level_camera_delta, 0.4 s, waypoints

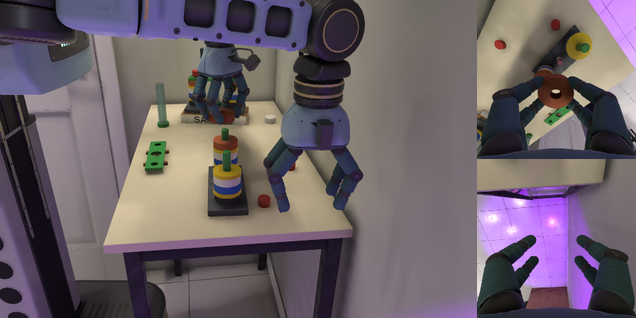R 98 273 445, 0 100 0, 100 0 6, 59, tips 19 -37 131, 19 37 131, -19 37 131, -19 -38 131. L -35 249 724, -1 100 1, -66 0 -75, 31, tips 19 23 130, 19 -25 131, -19 -25 131, -19 23 130. Base. Camera 424, 0 44 90, 100 0 0

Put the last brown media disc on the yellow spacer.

R500500500500500500501t500500500i500500500m500501500r500499500 L512521422499499499485t499484495i500525491m500527489r500476490 B500500500
